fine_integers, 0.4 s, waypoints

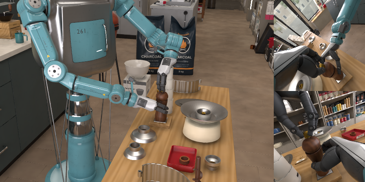R 492 134 862, 2 87 -49, 100 -1 2, 38, tips 15 20 125, 21 72 125, 4 74 125. L 492 137 959, 0 1 -100, -47 88 1, 9, tips 15 -35 123, 24 -59 125, 5 -59 124. Base. Camera 1386 -862 1490, -67 63 -38, 68 73 2
49214,13416,86165,-15869,-15808,-9453,3774,1533,2041,12458,2110,7238,12534,410,7392,12528,49161,13663,95873,-7571,30474,126,937,1471,-3454,12347,2399,-5883,12465,544,-5899,12423,0,0,0

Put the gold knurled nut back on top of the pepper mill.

49220,13384,86226,-15865,-15805,-9454,2350,1640,4036,12026,2067,6104,12303,362,6641,12344,49160,13608,95880,6260,30777,15,0,1546,-5090,11748,2193,-5164,12203,542,-5146,12098,40,-44,0
